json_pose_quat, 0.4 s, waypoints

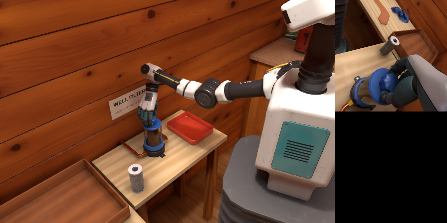R 572 -250 195, 1 0 -100, -12 99 0, 39, tips 17 21 124, 22 75 126, 4 74 126, -12 67 121, -28 70 109. Base. Camera 59 612 956, 36 -73 -58, -91 -42 -4
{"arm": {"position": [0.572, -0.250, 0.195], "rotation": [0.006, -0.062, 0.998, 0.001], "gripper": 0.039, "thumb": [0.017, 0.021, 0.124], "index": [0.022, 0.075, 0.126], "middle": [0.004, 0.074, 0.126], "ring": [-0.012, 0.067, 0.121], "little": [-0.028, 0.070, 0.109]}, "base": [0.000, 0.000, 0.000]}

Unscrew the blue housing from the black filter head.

{"arm": {"position": [0.573, -0.249, 0.194], "rotation": [0.004, 0.151, 0.989, 0.000], "gripper": 0.059, "thumb": [0.016, 0.007, 0.124], "index": [0.021, 0.087, 0.125], "middle": [0.004, 0.084, 0.125], "ring": [-0.012, 0.082, 0.121], "little": [-0.027, 0.083, 0.109]}, "base": [0.001, 0.001, 0.001]}
